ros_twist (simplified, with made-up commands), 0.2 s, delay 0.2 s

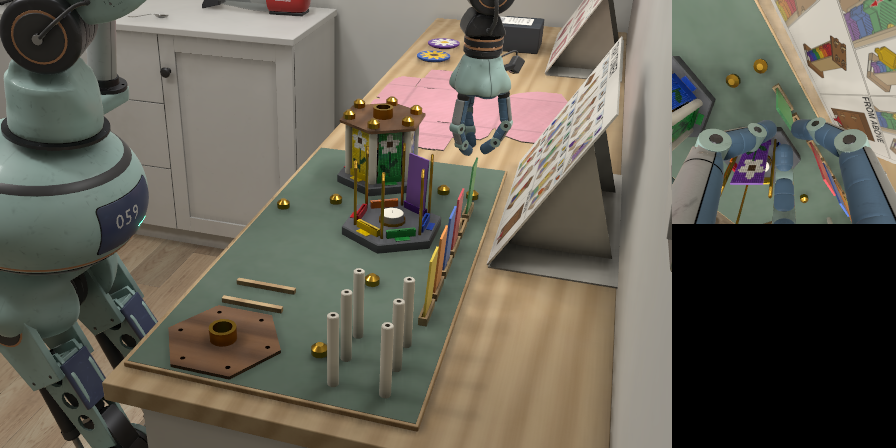R 596 216 139, 0 0 -100, 50 -87 0, 18, tips 0 -17 147, 15 8 146, -15 9 147. Base. Camera 767 -1017 634, -28 84 -46, 95 32 0

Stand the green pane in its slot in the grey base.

twist: {linear: {x: 0.002, y: -0.003, z: -0.025}, angular: {x: 0.00, y: 0.00, z: 0.00}}
gripper: {position: 0.018}
thumb: {thumb_x: 0.000, thumb_y: 0.000, thumb_z: 0.000}
index: {index_x: 0.000, index_y: 0.000, index_z: 0.000}
middle: {middle_x: 0.000, middle_y: 0.000, middle_z: 0.000}
cmd_vel: {linear: {x: 0.000, y: 0.000}, angular: {z: 0.00}}
